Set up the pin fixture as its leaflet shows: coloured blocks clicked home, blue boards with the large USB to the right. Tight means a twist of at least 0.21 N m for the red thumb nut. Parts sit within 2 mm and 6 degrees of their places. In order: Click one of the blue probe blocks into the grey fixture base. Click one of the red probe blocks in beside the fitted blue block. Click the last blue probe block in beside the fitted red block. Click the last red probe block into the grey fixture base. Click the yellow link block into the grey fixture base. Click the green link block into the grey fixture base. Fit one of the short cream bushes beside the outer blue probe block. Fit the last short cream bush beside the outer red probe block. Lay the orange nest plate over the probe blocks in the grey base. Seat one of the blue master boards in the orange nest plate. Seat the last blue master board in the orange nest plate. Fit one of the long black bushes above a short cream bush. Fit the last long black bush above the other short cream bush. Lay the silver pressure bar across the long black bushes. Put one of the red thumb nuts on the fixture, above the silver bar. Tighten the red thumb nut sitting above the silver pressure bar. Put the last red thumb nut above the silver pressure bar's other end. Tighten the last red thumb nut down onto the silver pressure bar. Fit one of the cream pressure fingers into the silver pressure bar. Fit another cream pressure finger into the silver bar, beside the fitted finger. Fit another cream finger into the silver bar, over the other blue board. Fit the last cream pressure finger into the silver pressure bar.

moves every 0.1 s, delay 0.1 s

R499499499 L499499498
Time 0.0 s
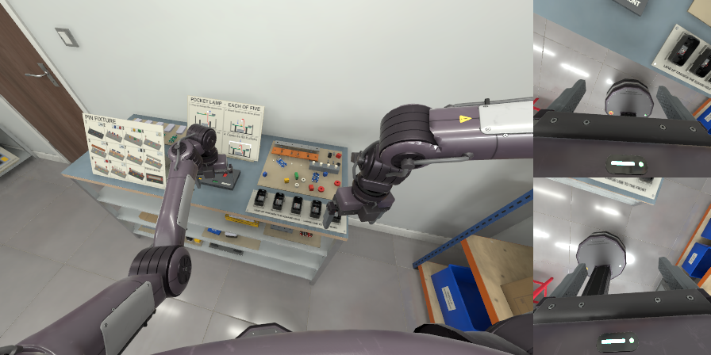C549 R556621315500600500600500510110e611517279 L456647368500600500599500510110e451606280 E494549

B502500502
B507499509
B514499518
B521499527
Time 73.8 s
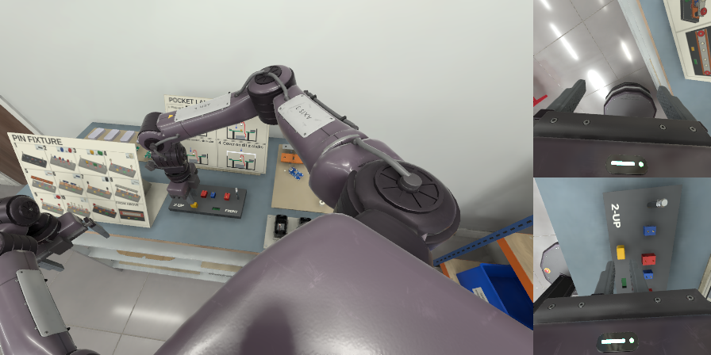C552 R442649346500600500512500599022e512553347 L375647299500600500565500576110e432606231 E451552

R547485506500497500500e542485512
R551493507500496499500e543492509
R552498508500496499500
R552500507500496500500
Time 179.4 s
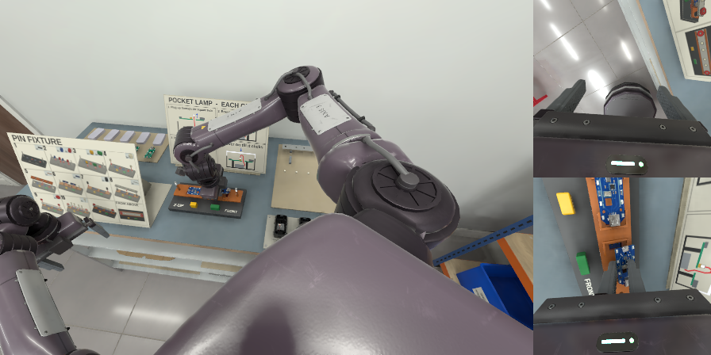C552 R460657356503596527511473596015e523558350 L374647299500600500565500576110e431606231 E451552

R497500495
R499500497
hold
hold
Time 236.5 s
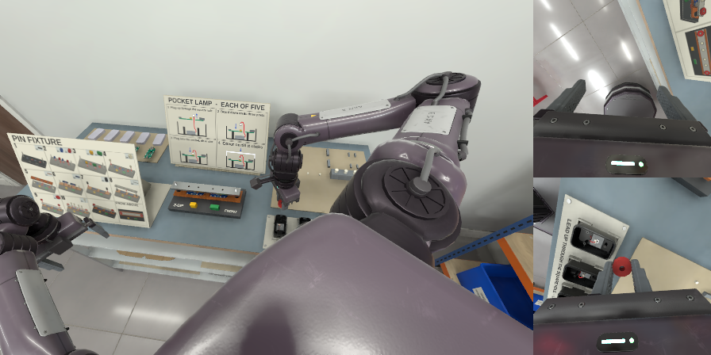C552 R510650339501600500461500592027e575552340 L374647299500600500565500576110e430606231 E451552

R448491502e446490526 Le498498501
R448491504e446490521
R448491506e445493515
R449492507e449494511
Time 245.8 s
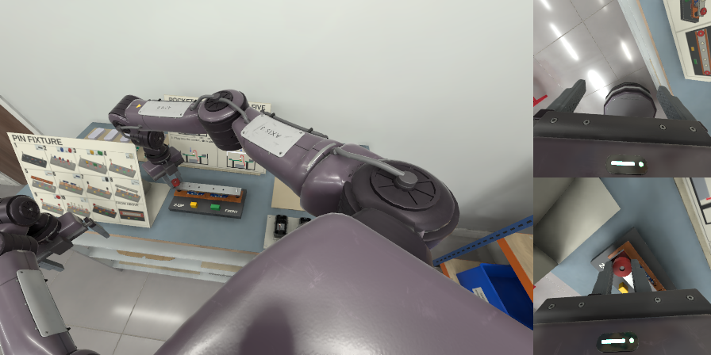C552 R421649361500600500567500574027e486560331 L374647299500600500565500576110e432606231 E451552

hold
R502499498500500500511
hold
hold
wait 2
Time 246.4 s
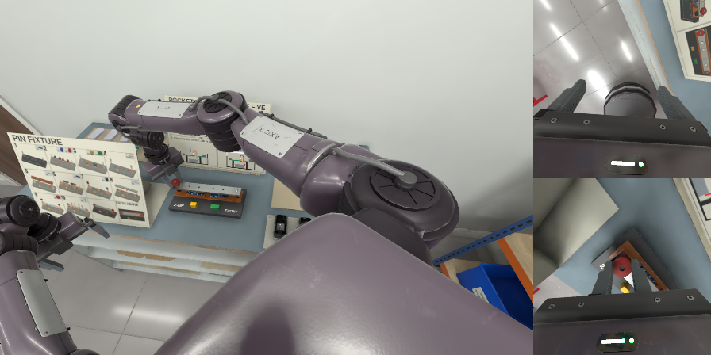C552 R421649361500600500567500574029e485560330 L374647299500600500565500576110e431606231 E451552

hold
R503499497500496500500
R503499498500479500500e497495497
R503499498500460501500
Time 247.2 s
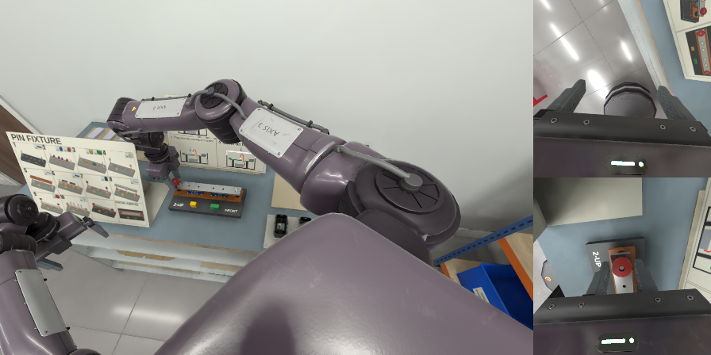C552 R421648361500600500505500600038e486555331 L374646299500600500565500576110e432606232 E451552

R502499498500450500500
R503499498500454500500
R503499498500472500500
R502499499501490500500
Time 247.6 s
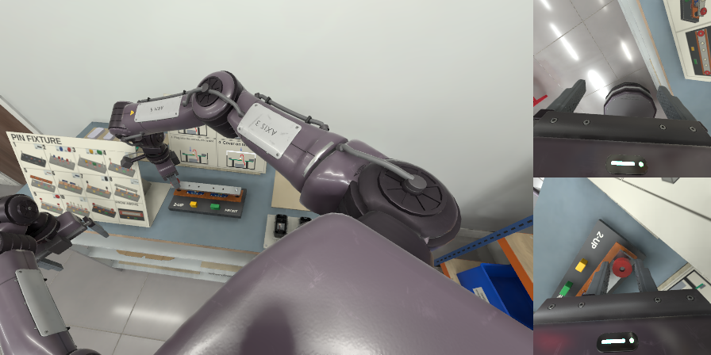C552 R421649360500600500432500573038e486552331 L374646299500600500565500576110e432606232 E451552

hold
R502499498500500500462
hold
R502499499
hold
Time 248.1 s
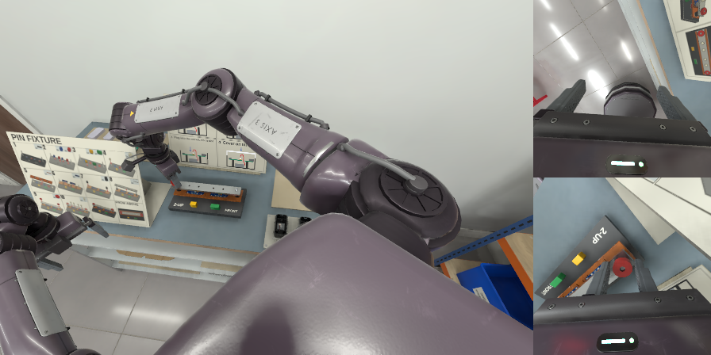C552 R421648360500600500429500570038e486551331 L374646299500600500565500576110e432606232 E451552

hold
hold
R502499498500504500500
R502499498500521501500
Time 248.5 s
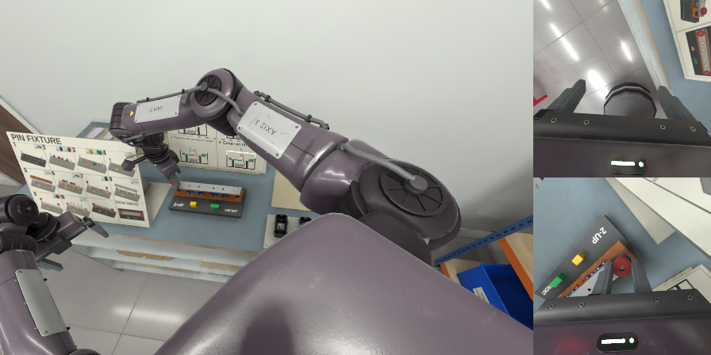C552 R421648361500600500429500571027e485552331 L374646299500600500565500576110e432606232 E451552

R502499498500540501500
R502499498500549500500
R502499498500550500500e494510493
R502499498500549500500
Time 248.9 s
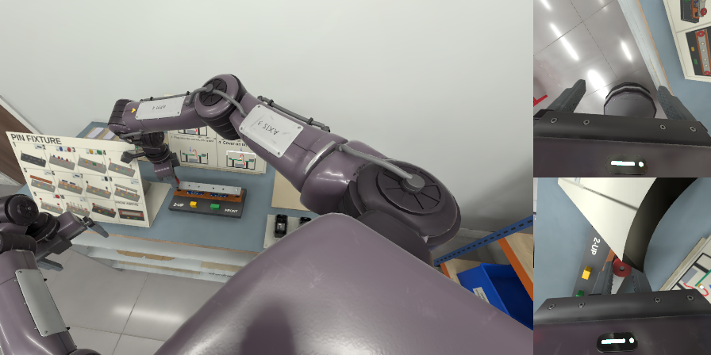C552 R421648360500600500473500596027e486555332 L374646299500600500565500576110e432606231 E451552

R502499498500549500500
R502499498500550500500
R502499498500547500500
R502499498500529500500
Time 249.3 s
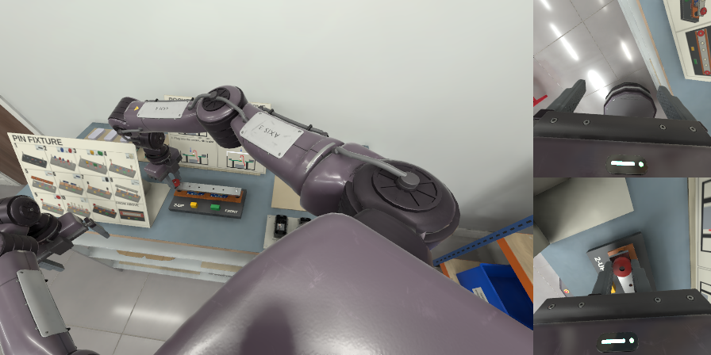C552 R421650361500600500546500589027e486559331 L374647299500600500565500576110e432606231 E451552

R502499498500510500500
hold
hold
R502499498500500500511
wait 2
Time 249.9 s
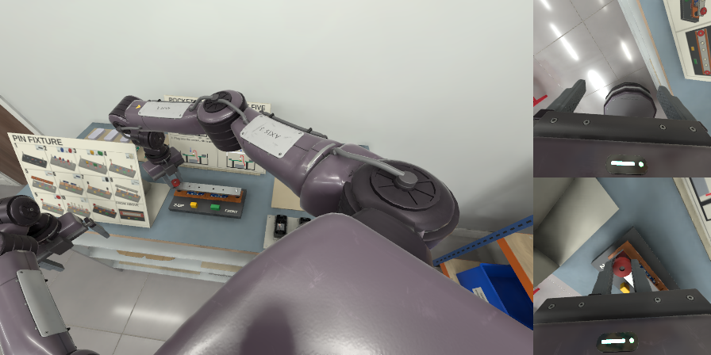C552 R421650361500600500567500574027e485560331 L374647299500600500565500576110e431606231 E451552

hold
hold
hold
R503499497500488500500
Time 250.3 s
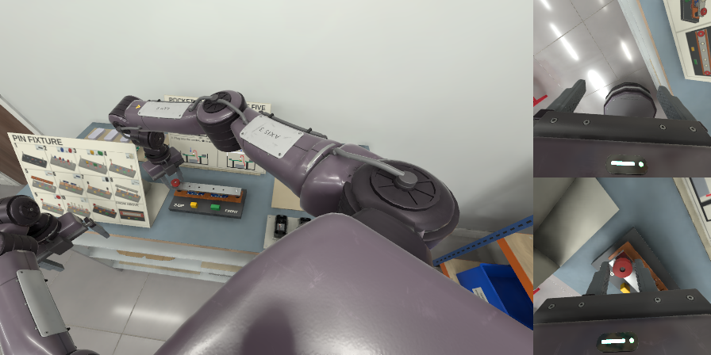C552 R421650361500600500567500574038e486560330 L374647299500600500565500576110e432606231 E451552

R503499498500468500500
R503499498501455500500
R502499497500451500500e496492498
R503499498500450500500 Le497498501
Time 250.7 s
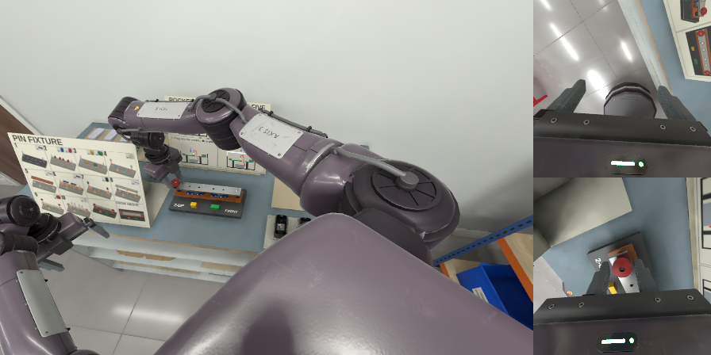C552 R421650361500600500532500595038e486559331 L374647299500600500565500576110e432606231 E451552

R502498499500450500500
R502498499500451500500
R502500497500451500500
R502499498500462500500
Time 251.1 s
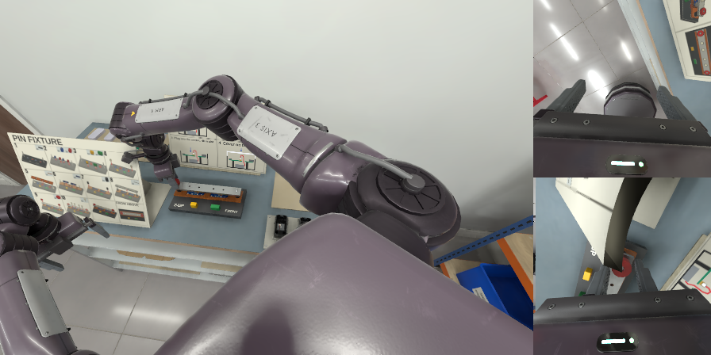C552 R421650361500600500458500591038e485554331 L374647299500600500565500576110e432606231 E451552

R502499498500482500500
hold
hold
R502499499500500500462
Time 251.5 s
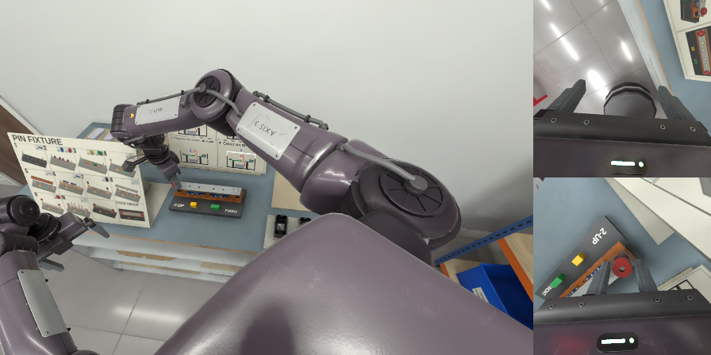C552 R421649360500600500429500571038e485552331 L374647299500600500565500576110e432606231 E451552

hold
hold
hold
hold
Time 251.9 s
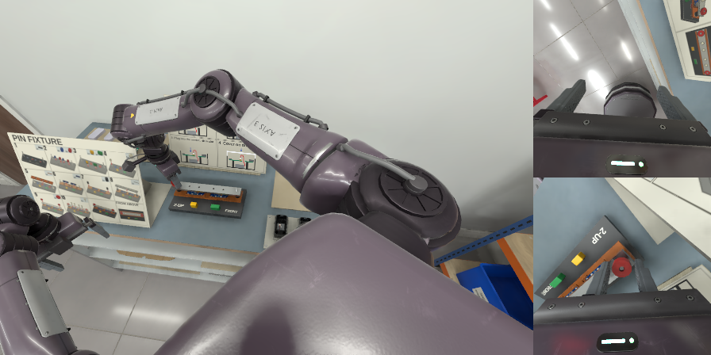C552 R421649361500600500429500571036e485552331 L374647299500600500565500576110e432606231 E451552

hold
hold
hold
R502499499501512501500
R502499499501532501500
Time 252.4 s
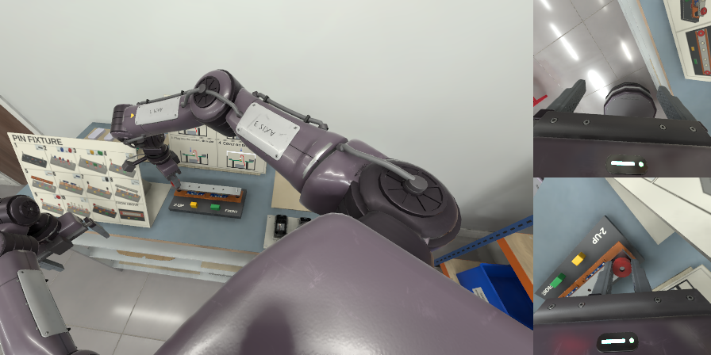C552 R421649361500600500431500572027e485552331 L374647299500600500565500576110e432606231 E451552

R502499499500545500500
R502499498500549500500
R502499498500550500500
R502499498500550500500
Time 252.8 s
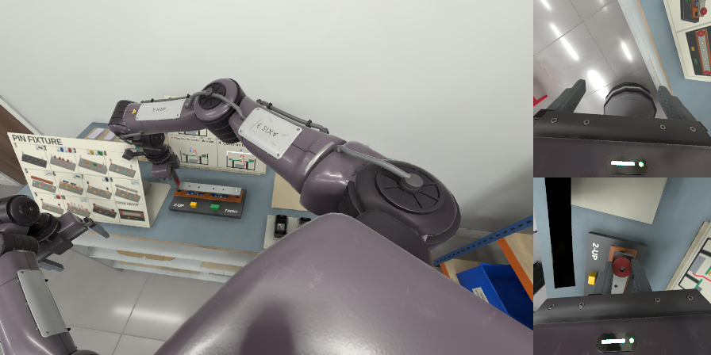C552 R421650361500600500500500600027e486557331 L374647299500600500565500576110e432606231 E451552

R502499498500550500500
R502499498500550500500
R502499498501538500500
R502499498500518500500
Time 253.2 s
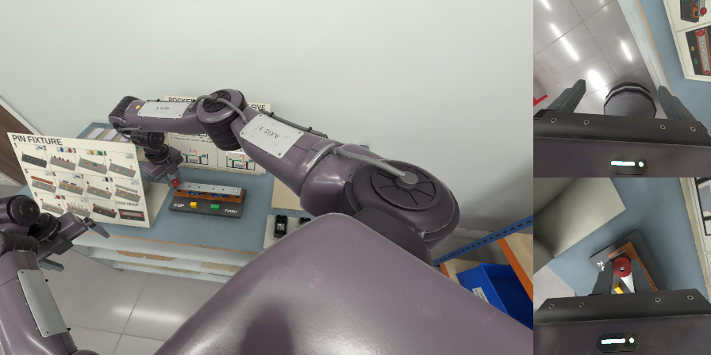C552 R421650361500600500561500580027e485560331 L374647299500600500565500576110e432606231 E451552

hold
hold
R502499498500500500511
hold
hold
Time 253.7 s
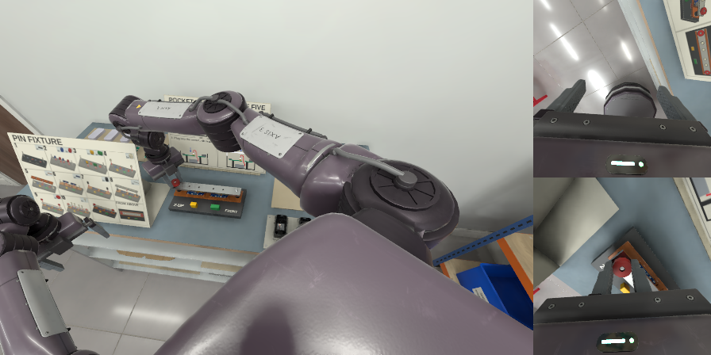C552 R421650361500600500568500574027e485560330 L374647299500600500565500576110e431606231 E451552

hold
R503499497501496500500
R503499497501478500500
R503498498500460500500
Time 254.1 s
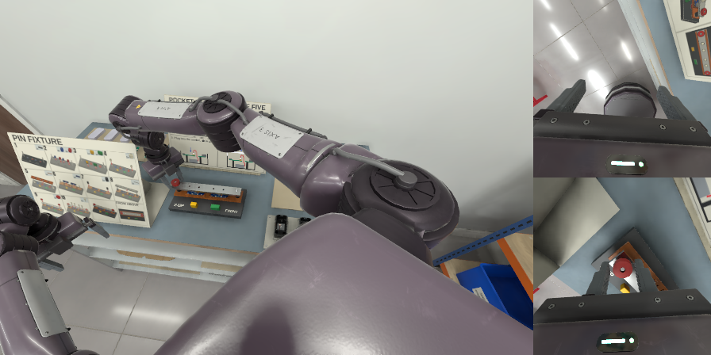C552 R421650361500600500566500575038e486560331 L374647299500600500565500576110e432606231 E451552

R502498498500452500500e495492496
R502499497500450500500
R503499498500450500500
R503499498500451500500
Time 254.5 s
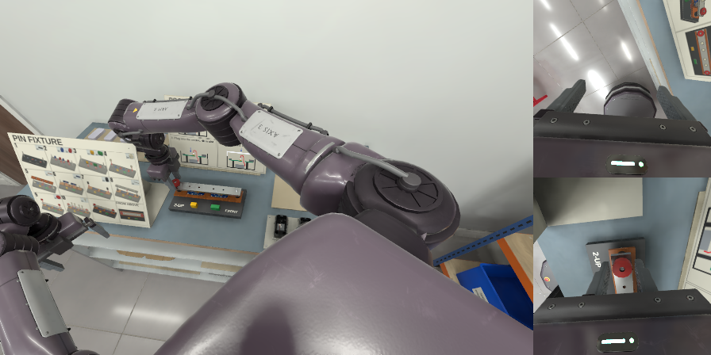C552 R421650361500600500504500600038e486557331 L374647299500600500565500576110e432606231 E451552

R503499499500451500500
R502499498500454500500
R501499498500471500500
R502499498
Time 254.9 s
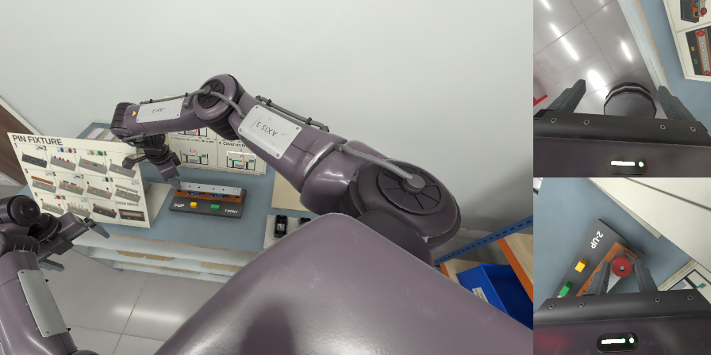C552 R421650361500600500436500577038e486553331 L374647299500600500565500576110e432606231 E451552

hold
R502499499500500500462
hold
hold
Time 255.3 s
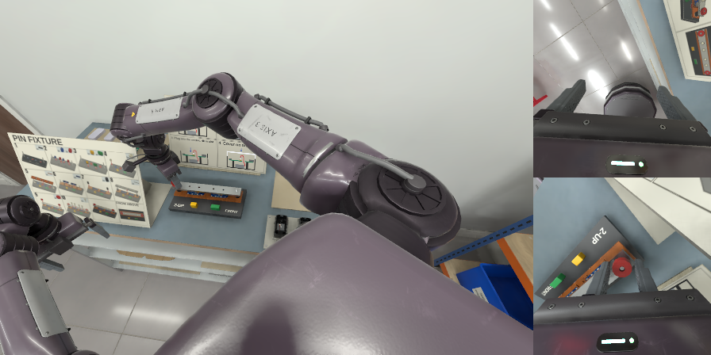C552 R421650361500600500429500571038e485553331 L374647299500600500565500576110e432606231 E451552

hold
hold
hold
R502499498501504500500
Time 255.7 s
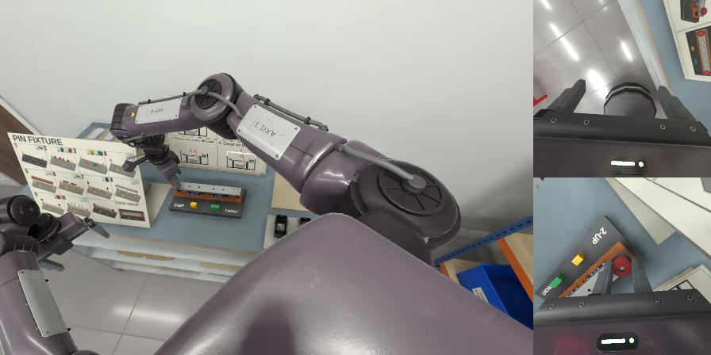C552 R421650361500600500429501571027e485553331 L374647299500600500565500576110e432606231 E451552

R502499498501521500500
R502499498500540500500
R502499498500549501500e498509498
R502499498501550500500
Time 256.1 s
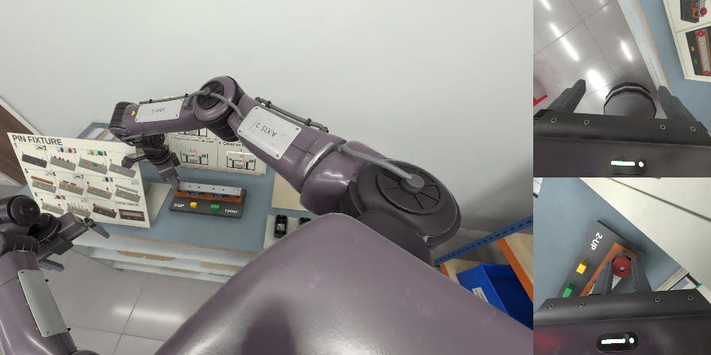C552 R421650360500600500455500589027e485555331 L374647299500600500565500576110e432606231 E451552

R502499498500549500500
R502499498500549500500
R502499498501550500500
R502499498500547500500
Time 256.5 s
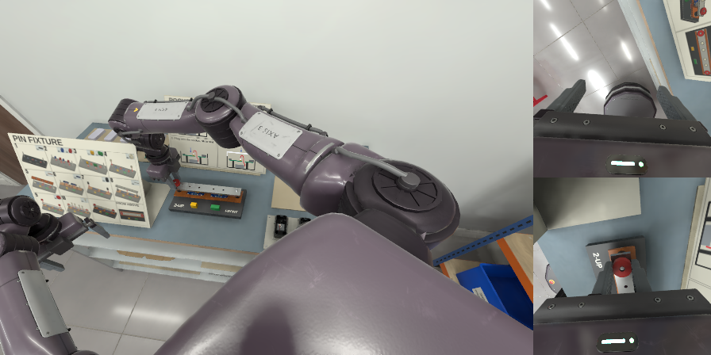C552 R421650361500600500528500596027e485559331 L374648299500600500565500576110e432606231 E451552

R502499498500529500500
hold
hold
hold
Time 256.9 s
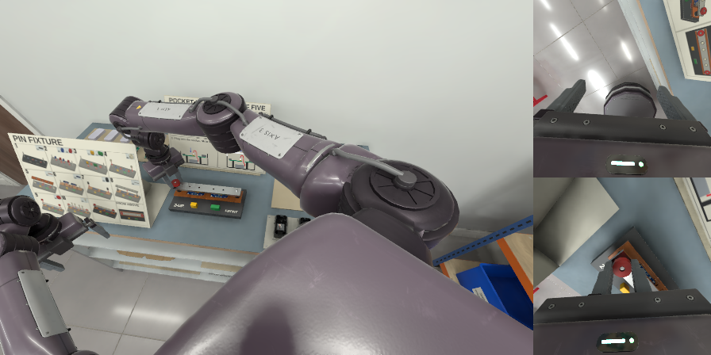C552 R421650361500600500567500574027e485561330 L374648299500600500565500576110e431606231 E451552

R502499498500500500511
hold
hold
hold
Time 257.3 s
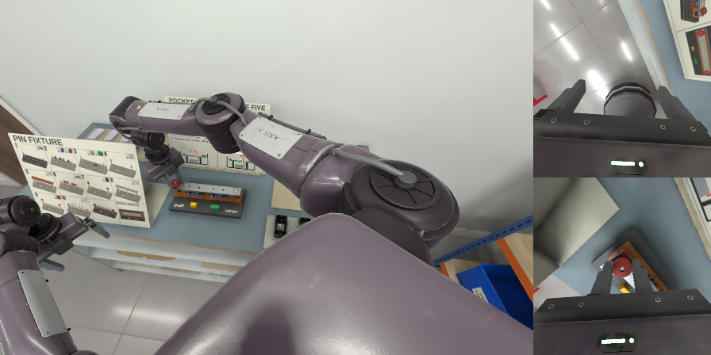C552 R420650361500600500567500574036e485561330 L374647299500600500565500576110e431606231 E451552

hold
hold
R503498497501489500500
R503499497501469500500
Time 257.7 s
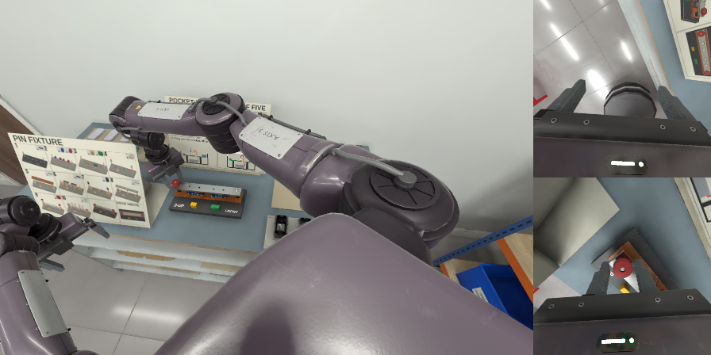C552 R421650361500600500562500579038e485561330 L374648299500600500565500576110e432606231 E451552

R503499498500455500500e497494498
R503499499500451500500
R503498498500450500500
R502499498500450500500
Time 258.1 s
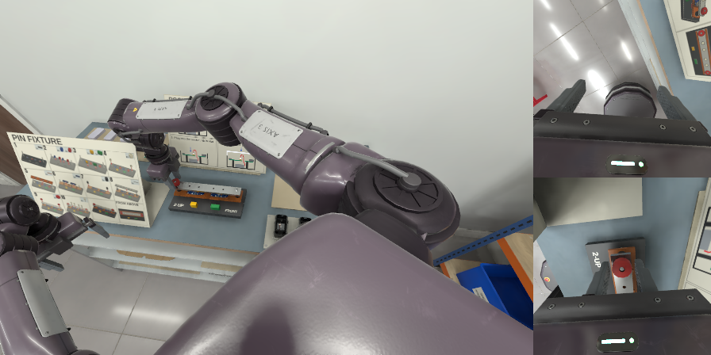C552 R421649361500600500504500600038e486557331 L375647299500600500565500576110e432606231 E451552

R502499498500450500500
R502499498500451500500
R502499498500462500500
R502499498500482500500
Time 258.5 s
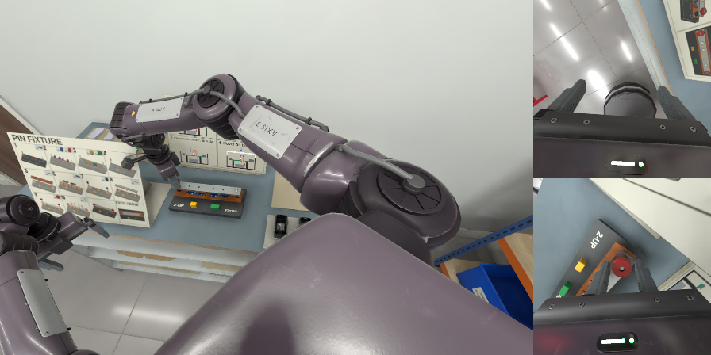C552 R421649361500600500432500574038e486553331 L374647299500600500565500576110e432606231 E451552

hold
hold
R502499499500500500462
hold
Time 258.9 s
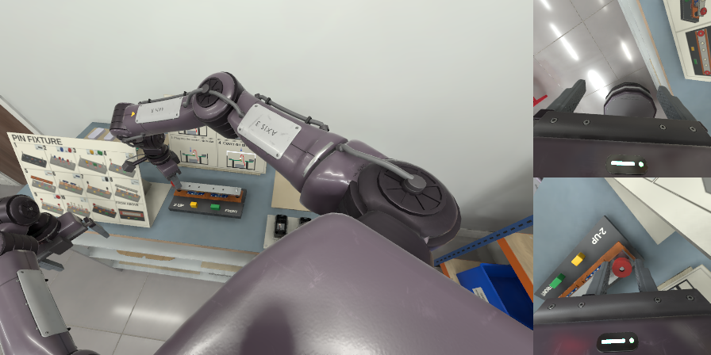C552 R421649361500600500429500571038e486553331 L374647299500600500565500576110e432606231 E451552

hold
hold
hold
hold
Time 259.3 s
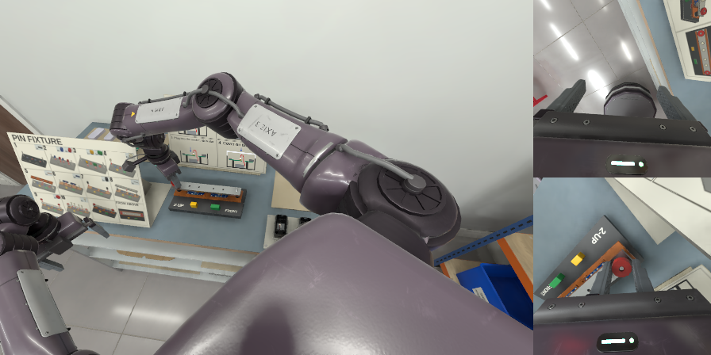C552 R421649361500600500429500571028e485553331 L374647299500600500565500576110e432606231 E451552

R502499498
hold
R502499498500512500500e496502495
R502499498500532500500
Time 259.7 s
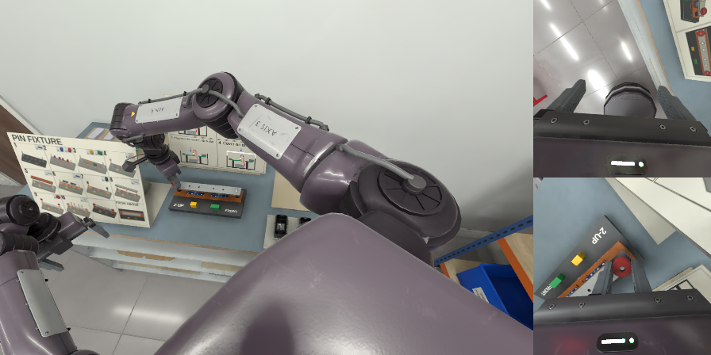C552 R421650361500600500435500576027e486553331 L374647299500600500565500576110e432606231 E451552

R502499498500545500500
R502499498500549500500
R502499498500550500500
R502499498500550500500
